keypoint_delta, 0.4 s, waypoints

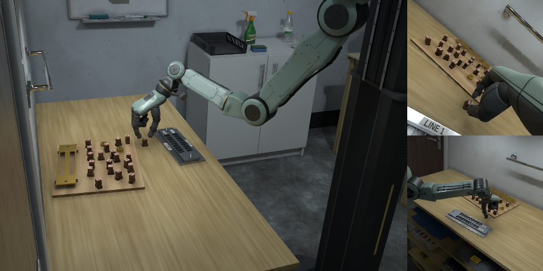R -189 725 1500, -6 100 -2, -92 -6 -39, 10, tips 19 35 149, 21 77 150, 8 51 88, -13 48 79. Base. Camera 774, 2 43 90, 100 -4 0

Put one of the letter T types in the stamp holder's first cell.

R500503500504501502496500498t500500500i500500500m500501501r500500500 B500500500
